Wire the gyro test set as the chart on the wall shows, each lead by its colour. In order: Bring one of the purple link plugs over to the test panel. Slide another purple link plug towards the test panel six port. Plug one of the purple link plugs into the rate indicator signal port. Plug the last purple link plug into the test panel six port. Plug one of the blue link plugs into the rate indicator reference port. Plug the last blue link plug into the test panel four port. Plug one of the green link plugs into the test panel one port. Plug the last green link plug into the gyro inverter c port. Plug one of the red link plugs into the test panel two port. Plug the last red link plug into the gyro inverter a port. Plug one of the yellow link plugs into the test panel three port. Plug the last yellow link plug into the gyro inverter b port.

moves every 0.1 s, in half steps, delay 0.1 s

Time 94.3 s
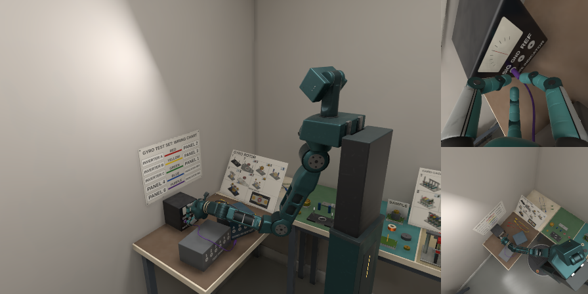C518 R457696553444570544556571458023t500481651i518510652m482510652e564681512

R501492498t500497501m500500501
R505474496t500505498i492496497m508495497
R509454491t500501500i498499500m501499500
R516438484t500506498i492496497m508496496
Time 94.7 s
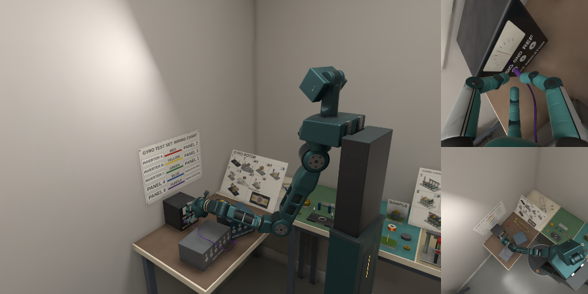C518 R459689552444570544556571458017t500482651i515508651m486508651e564681512

R523430471499502502500t500497502i503501502m497502502
R536426456499508502500t500498501
R549436440497514501500
R561452431496518503500
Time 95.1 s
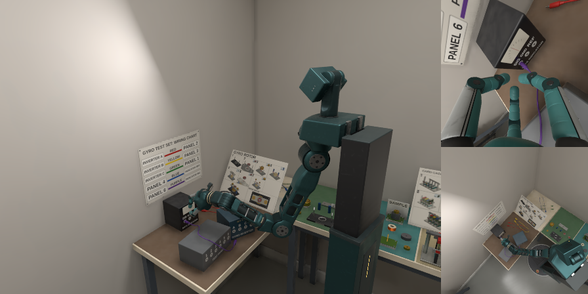C518 R467675542446570546552572453021t500481652i516509652m484509653e564682508

R569470428496520503500
R579488431496524503500
R583498436495526504500
R589506442495528504500
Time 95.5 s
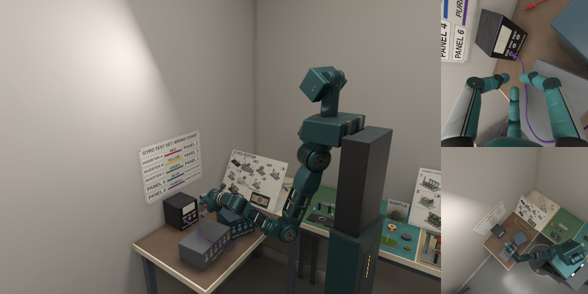C518 R482672529450570552543572445022t500481652i517510652m483510653e570683502

R591514447494528503500
R592522453494528503500
R591532459495526504500
R586548468496526503500
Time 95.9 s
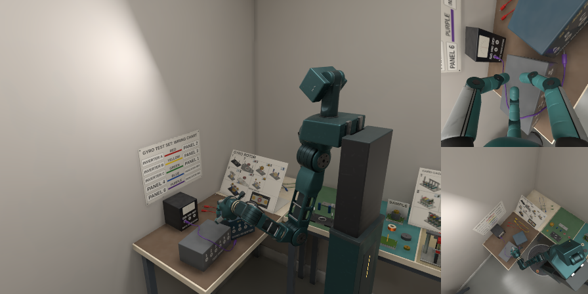C518 R501676519458570558529570435022t500481652i517510652m483510653e579685500

R578564474496524503500
R564578483497520501500
R548586492497516501500
R526582503497512501500
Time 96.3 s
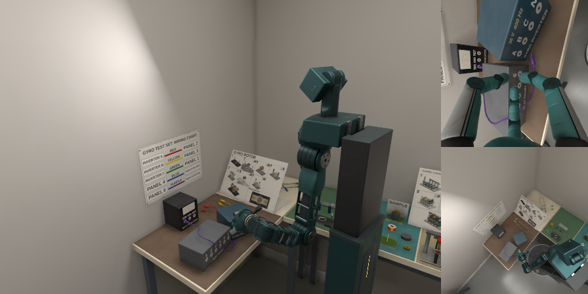C518 R516692515465571562517569430022t500481652i517510652m483510653e588687504

R506570510
R495554513
R492538510
hold
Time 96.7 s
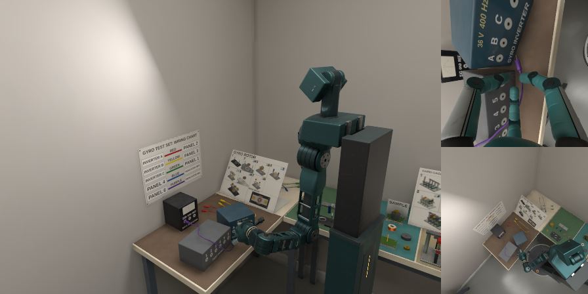C518 R516704517467571562516569429022t500481652i517510652m483510653e591687506

R499504502
hold
hold
hold
R493510501512504495500i499499500m502499499
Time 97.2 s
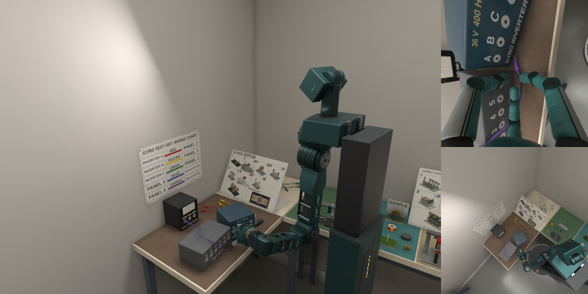C518 R516704517467571563516569430022t500481652i517510652m483510653e591687506

R485518503523506492500t500505498i493496497m508495496
R480522503528506490500t500502500i498499500m501499500
R481522506528506490500t500504498i494497497m506497497
R483522506523506496500t500509496i488493494m512493494
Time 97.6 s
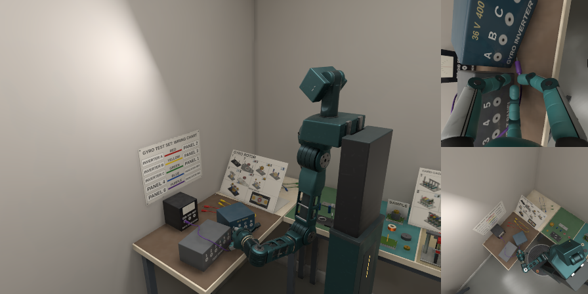C518 R512709519475558577518581444011t500484651i512507651m489507650e585686502

R486520508515504501500t500499501i502501501m498501501
R492518507
R498516504502502501500
R499512502
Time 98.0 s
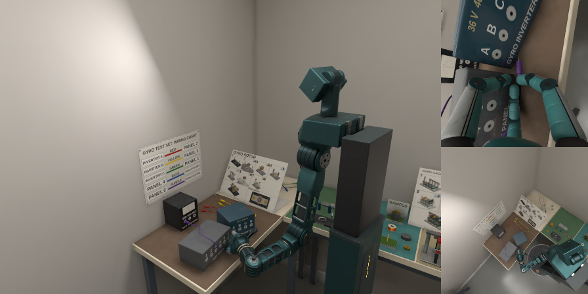C518 R510712520476554580516584448015t500483652i514508652m487507652e582686500

R500508500498498499500m498501501
R510506499496494498500
R522504498493488496500m496502501
R535504499489480494500m496502501
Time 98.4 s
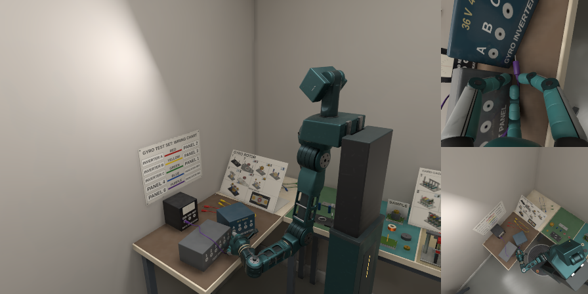C518 R513713519472557577519582446016t500483652i514508652m487508652e585686502

R543502501488474493500m496502501
R546502503486472492500m496502502
R545504502487470491500
R538504501490470490500
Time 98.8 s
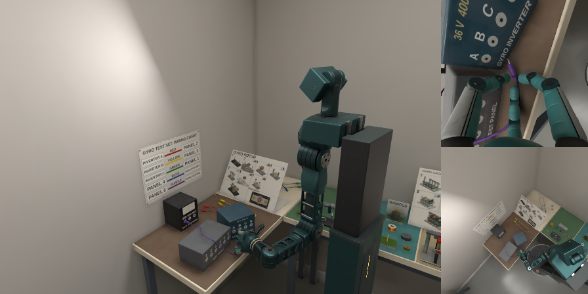C518 R521713519460566564534575444018t500483652i515508652m485509652e600687512

R532502499490472490500
R520502493492480493500
R505502487496486495500
R492504482497492496500
